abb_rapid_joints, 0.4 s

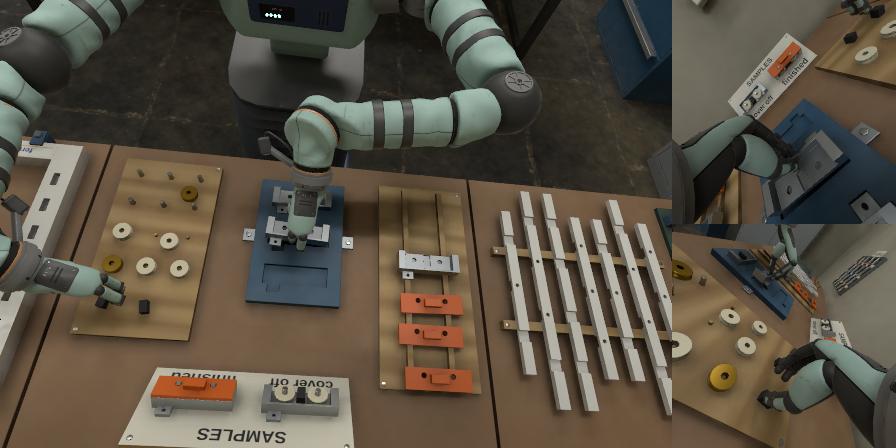R joints 84 47 -52 40 141 -98 -43, 663 -248 49, -1 1 -100, 17 98 1, 25, tips 13 20 105, 20 58 105, 5 58 105. L joints 96 45 -79 110 81 -96 121, 542 39 44, 2 -2 -100, -100 -1 -2, 0, tips 12 -33 105, 21 -42 106, 6 -43 106. Torso joints 177. Camera 816 52 677, -44 8 -90, -5 99 11
T_ROB_R: MoveAbsJ [84.4,47.1,-52.5,40.3,141.1,-98.5,-42.5], vmax, fine, tool0;
T_ROB_R: g_MoveTo 25.2;
T_ROB_R: Set_thumb [13.0,20.3,104.9];
T_ROB_R: Set_index [20.3,58.3,105.5];
T_ROB_R: Set_middle [5.1,57.8,105.1];
T_ROB_L: MoveAbsJ [96.1,45.2,-79.0,109.7,80.5,-96.4,120.8], vmax, fine, tool0;
T_ROB_L: g_MoveTo 0.0;
T_ROB_L: Set_thumb [12.5,-32.5,104.9];
T_ROB_L: Set_index [20.6,-42.5,105.7];
T_ROB_L: Set_middle [5.5,-43.2,105.6];
Set_torso [177.1];

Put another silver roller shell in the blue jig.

T_ROB_R: MoveAbsJ [86.8,43.7,-52.2,30.1,141.2,-101.6,-46.3], vmax, fine, tool0;
T_ROB_R: g_MoveTo 25.4;
T_ROB_R: Set_thumb [13.1,19.5,104.9];
T_ROB_R: Set_index [20.3,58.4,105.5];
T_ROB_L: MoveAbsJ [96.1,45.4,-78.9,109.8,80.6,-96.3,120.7], vmax, fine, tool0;
T_ROB_L: Set_thumb [15.3,-52.9,96.7];
T_ROB_L: Set_index [18.5,-35.9,103.4];
T_ROB_L: Set_middle [4.4,-34.2,100.6];
